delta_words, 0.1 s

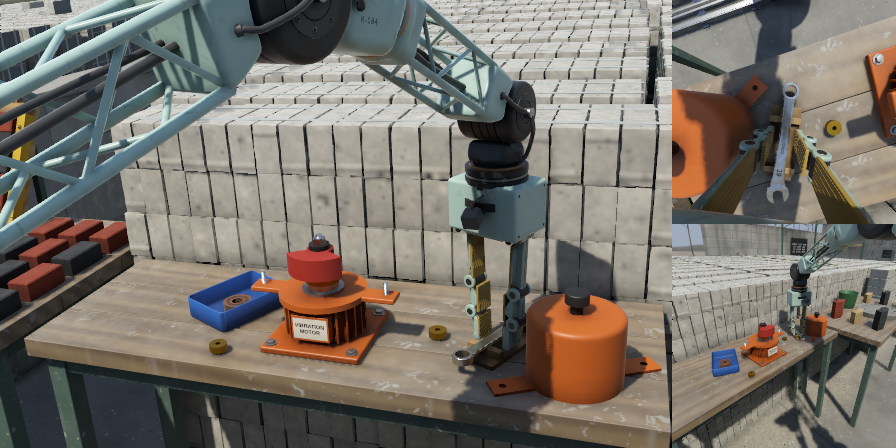R 209 562 1030, 0 100 0, -69 0 73, 40. Camera 1402, -2 34 94, 100 7 0

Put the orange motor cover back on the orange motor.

R up 15 close 1
